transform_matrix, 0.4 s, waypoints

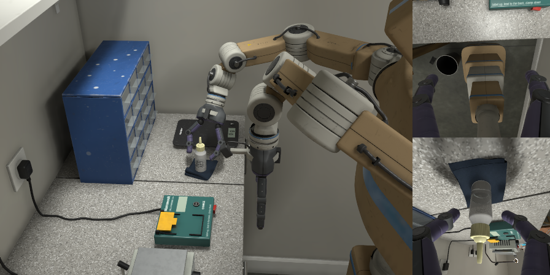R 510 -340 64, 24 52 -82, -91 42 0, 62, tips 0 -40 146, 0 39 147. L 346 15 192, 0 0 -100, 0 -100 0, 126, tips 0 75 146, 0 -74 147. Camera 392 769 836, 8 -84 -54, -100 -8 -2
right matrix: -0.339 -0.910 0.240 0.510 -0.746 0.415 0.520 -0.340 -0.573 -0.003 -0.820 0.064; gripper: 0.062; thumb: 0.000 -0.040 0.146; index: 0.000 0.039 0.147
left matrix: 1.000 -0.001 -0.002 0.346 -0.001 -1.000 0.002 0.015 -0.002 -0.002 -1.000 0.192; gripper: 0.126; thumb: 0.000 0.075 0.146; index: 0.000 -0.074 0.147

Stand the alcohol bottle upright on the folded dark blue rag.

right matrix: -0.339 -0.910 0.239 0.497 -0.747 0.415 0.520 -0.359 -0.573 -0.002 -0.820 0.097; gripper: 0.085; thumb: 0.000 -0.051 0.146; index: 0.000 0.051 0.147
left matrix: 1.000 0.000 -0.001 0.346 0.000 -1.000 0.001 0.015 -0.001 -0.001 -1.000 0.192
